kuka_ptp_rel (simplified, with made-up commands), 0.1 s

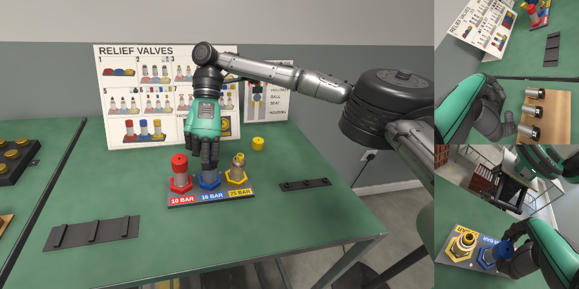R joints 101 35 -93 71 125 -107 -117, 488 -169 98, -1 1 -100, -92 39 1, 32, tips 15 24 124, 24 71 125, 6 70 125, -10 41 66, -21 39 59. L joints 116 75 -101 86 123 -71 -51, 521 361 152, 0 0 -100, -51 86 0, 13, tips 17 -27 107, 17 -67 108, 6 -43 74, -10 -41 66, -22 -40 59. Torso joints 222. Base. Head -22 31. Camera 150 -33 433, 71 -32 -63, -37 -93 6

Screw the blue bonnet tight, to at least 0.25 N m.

R: PTP_REL {A1 -0.39, A2 3.83, A3 0.75, A4 3.31, A5 0.96, A6 5.87, A7 8.86}
R: GRIP(15.8)
R: SET_index({index_x -0.3, index_y 0.2, index_z 1.0})
